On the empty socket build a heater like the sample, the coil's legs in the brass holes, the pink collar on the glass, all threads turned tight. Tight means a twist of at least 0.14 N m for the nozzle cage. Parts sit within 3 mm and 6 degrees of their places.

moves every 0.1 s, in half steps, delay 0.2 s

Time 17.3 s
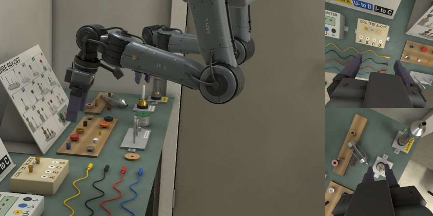C517 R485631778485593534583493556034e565580708 L442614604480598501508500600094e535577569

R464522491499418470496
R465522493497416473500
R462522492496416476500
R461520490497416477500
R462520492495414478500
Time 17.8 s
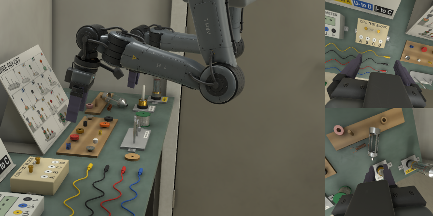C517 R475637776490597522515479597027e555581715 L442614604480598501508500600094e535577569

R465522493494414481500
R464520491493416483500
R464520491493416483500
R462520492492414486500
R463520494491414489500
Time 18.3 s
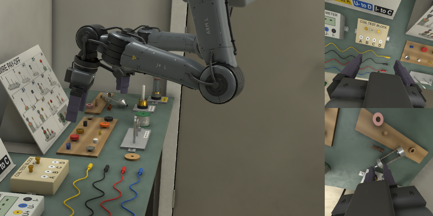C517 R465643774495599511435489575027e540579723 L442614604480598501508500600094e535577569

R466518492490420491500
R475514493491440495500
R483510496495460498500
R493506499497480499500
hold
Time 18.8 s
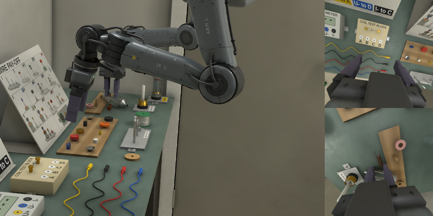C517 R456648772500600501401500515027e529573734 L442614604480598501508500600094e535577569

R500500500500500500500
hold
R500500500500500500493
R500506500
R500516500
R500528500
